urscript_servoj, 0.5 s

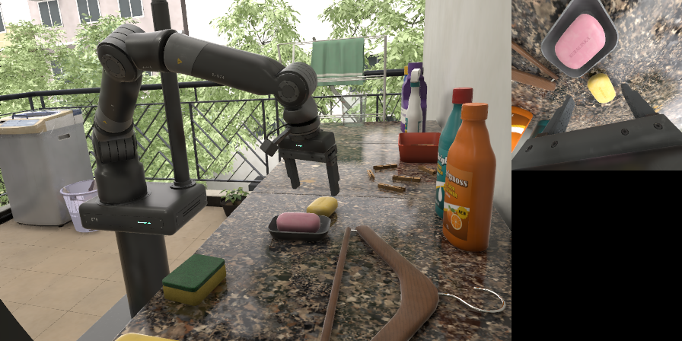R joints -44 49 43 70 -19 69 -75, 269 666 82, -22 10 -97, -39 -92 0, 88. Camera 1060 808 352, -91 -31 -28, -30 95 -7
servoj([-0.7726, 0.8559, 0.7531, 1.2201, -0.3301, 1.1995, -1.3123])
rq_move(52)

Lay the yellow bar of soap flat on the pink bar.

servoj([-0.7992, 0.9005, 0.7814, 1.1889, -0.3654, 1.2426, -1.4554])
